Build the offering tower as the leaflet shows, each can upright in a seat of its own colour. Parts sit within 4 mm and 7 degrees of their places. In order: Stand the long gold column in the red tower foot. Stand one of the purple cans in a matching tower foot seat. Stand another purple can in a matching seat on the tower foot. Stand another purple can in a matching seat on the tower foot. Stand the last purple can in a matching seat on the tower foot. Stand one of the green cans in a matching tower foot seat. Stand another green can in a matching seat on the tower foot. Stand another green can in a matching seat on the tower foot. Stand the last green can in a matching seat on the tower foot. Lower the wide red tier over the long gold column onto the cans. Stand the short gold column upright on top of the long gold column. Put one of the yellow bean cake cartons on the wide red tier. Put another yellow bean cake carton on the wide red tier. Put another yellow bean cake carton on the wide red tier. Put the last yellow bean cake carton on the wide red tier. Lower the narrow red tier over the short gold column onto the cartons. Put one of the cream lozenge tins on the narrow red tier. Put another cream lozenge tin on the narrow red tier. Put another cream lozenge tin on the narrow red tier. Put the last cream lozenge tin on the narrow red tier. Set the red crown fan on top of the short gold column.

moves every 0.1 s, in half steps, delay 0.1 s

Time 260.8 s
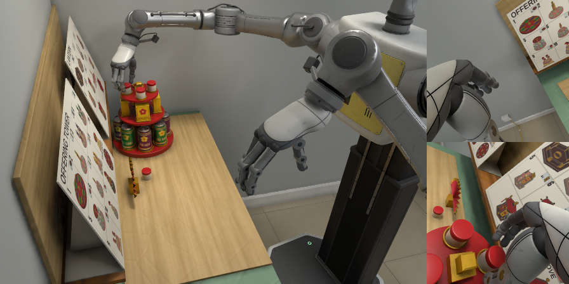C536 R422668570497600501460500408051t513517634i526584635m506584635r489544570e518615603 L529610379500600500590500543104t509510633i525388635m507387635r489387631e609607340

R510438496500504502500r500500501
R522432494500510500500
R534434489500518500500
R548450487498524500500
R560472483498530500500
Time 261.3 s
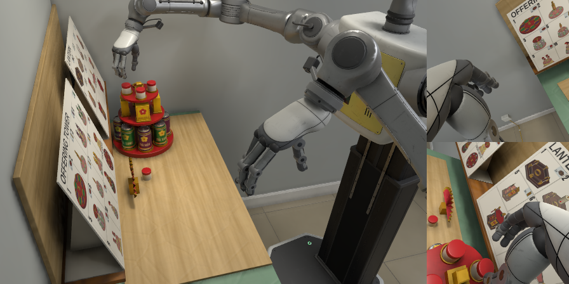C536 R427652568496600502451500413051t513517634i526584635m506584635r489544571e523605609 L529610379500600500590500543104t509510633i525388635m507387635r489387631e610607340

R566496479498536500500
R570514477498538500500
R572530477496538500500
R574540477496538500500
R572544477496538500500
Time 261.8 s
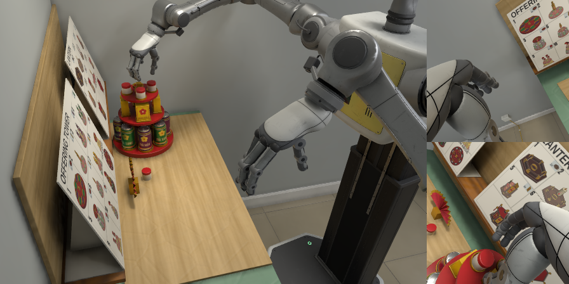C536 R443655563496600502425499434051t513517634i526584635m506584635r489544571e538587620 L529610379500600500590500543104t509510633i525388635m507387635r489387631e610607340

R570548475496538498500
R563550473496538498500
R555550471498538500500
R547548469498538500500e498562514
R539548469498540500500e492584512
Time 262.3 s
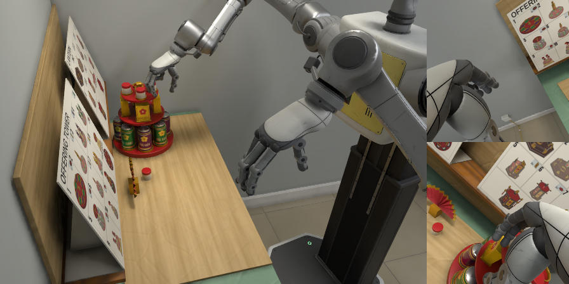C536 R459668556498600502407499463051t513517634i526584635m506584635r489544571e544583622 L529610379500600500590500543104t509510633i525388635m507387635r489387631e609607340

R531548467498540500500
R527548465498538500500
R519548462500538500500
R513548460500538500500
R505550458500538500500
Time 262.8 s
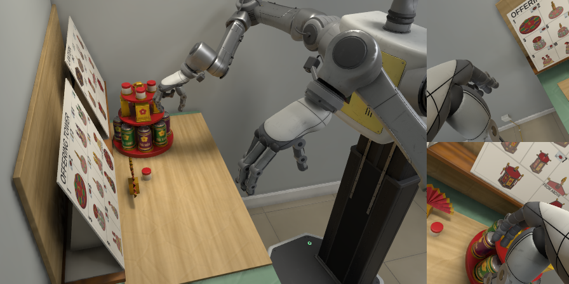C536 R466681547498600500400498498051t513517634i526584635m506584635r489544571e540609622 L529610379500600500590500543104t509510633i525388635m507387635r489387631e609607340

R501550458500538500500
R493550454500540500500
R485548452502540500500
R479548450502538500500
R475550448500538498500
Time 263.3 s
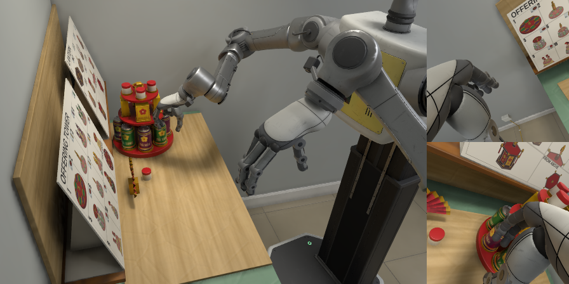C536 R464694536498600500406498533051t513517634i526584635m506584635r489544571e532638608 L529610379500600500590500543104t509510633i525388635m507387635r489387631e610607340

R473552449500538498500e460572407
R471552449500538500500e462562403
R465556447502538500500e468558397
R461558447502538500500e472550391
R459558451500532500500e474538396
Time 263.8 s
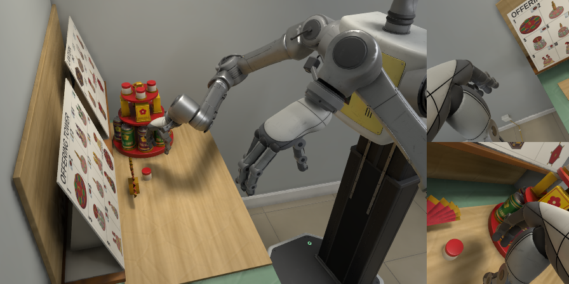C536 R455709522500600500423500564051t513517634i526584635m506584635r489544571e523656584 L529610378500600500590500543104t509510633i525388635m507387635r489387631e609607340

R457554459500526502500e478526408
R461544473500518502500
R468530485
R482516494
R492504500
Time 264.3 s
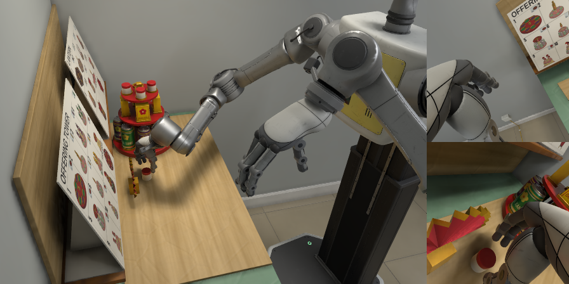C536 R446720514500600500435500576051t513517634i526584635m506584635r489544571e518663564 L529610378500600500590500543104t509510633i525388635m507387635r489387631e610607340

R500500502
hold
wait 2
R500498502
R500500502
R500500502
